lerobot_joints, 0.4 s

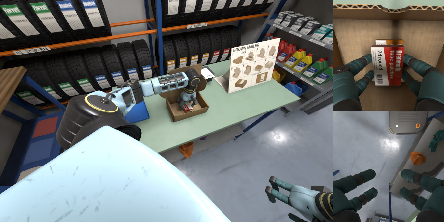R joints 41 67 -47 136 75 -99 -29, 341 -228 1028, 1 1 -100, -1 100 1, 39, tips 19 -28 112, 19 27 112, -19 27 112, -19 -28 112. L joints 41 42 -46 83 55 -91 3, 514 287 910, 0 0 -100, -91 41 0, 50, tips 18 31 130, 19 -35 131, -19 -34 131, -19 32 131. Torso joints 800. Base. Head 46 55. Camera 104 52 1490, 40 41 -82, 72 -70 0
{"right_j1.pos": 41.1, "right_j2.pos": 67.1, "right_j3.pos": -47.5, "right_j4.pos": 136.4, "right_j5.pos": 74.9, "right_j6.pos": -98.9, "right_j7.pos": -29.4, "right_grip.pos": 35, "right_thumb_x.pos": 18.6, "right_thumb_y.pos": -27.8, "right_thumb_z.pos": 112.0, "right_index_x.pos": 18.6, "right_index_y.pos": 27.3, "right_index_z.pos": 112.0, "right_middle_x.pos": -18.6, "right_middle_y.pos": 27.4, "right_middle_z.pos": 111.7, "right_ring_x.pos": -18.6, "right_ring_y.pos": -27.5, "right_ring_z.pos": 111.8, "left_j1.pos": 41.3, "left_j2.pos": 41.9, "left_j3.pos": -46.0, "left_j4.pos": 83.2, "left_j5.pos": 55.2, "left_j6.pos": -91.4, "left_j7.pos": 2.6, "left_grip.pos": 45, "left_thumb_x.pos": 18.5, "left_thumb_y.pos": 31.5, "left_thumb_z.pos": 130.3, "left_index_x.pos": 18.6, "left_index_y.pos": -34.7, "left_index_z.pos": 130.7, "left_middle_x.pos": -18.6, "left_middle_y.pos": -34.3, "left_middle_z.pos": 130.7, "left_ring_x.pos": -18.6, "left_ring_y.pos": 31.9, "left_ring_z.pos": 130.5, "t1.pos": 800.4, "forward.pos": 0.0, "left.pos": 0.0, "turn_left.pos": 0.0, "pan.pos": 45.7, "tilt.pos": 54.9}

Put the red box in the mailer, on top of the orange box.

{"right_j1.pos": 41.1, "right_j2.pos": 67.1, "right_j3.pos": -47.5, "right_j4.pos": 136.4, "right_j5.pos": 74.9, "right_j6.pos": -98.9, "right_j7.pos": -29.4, "right_grip.pos": 35, "right_thumb_x.pos": 18.6, "right_thumb_y.pos": -27.8, "right_thumb_z.pos": 112.1, "right_index_x.pos": 18.6, "right_index_y.pos": 27.2, "right_index_z.pos": 112.1, "right_middle_x.pos": -18.6, "right_middle_y.pos": 28.1, "right_middle_z.pos": 111.4, "right_ring_x.pos": -18.6, "right_ring_y.pos": -28.4, "right_ring_z.pos": 111.7, "left_j1.pos": 41.3, "left_j2.pos": 41.9, "left_j3.pos": -46.0, "left_j4.pos": 83.1, "left_j5.pos": 55.2, "left_j6.pos": -91.5, "left_j7.pos": 2.5, "left_grip.pos": 64, "left_thumb_x.pos": 18.5, "left_thumb_y.pos": 42.9, "left_thumb_z.pos": 130.3, "left_index_x.pos": 18.6, "left_index_y.pos": -44.2, "left_index_z.pos": 130.8, "left_middle_x.pos": -18.6, "left_middle_y.pos": -43.9, "left_middle_z.pos": 130.7, "left_ring_x.pos": -18.6, "left_ring_y.pos": 43.4, "left_ring_z.pos": 130.6, "t1.pos": 800.4, "forward.pos": 0.0, "left.pos": -0.1, "turn_left.pos": 0.0, "pan.pos": 45.7, "tilt.pos": 54.9}
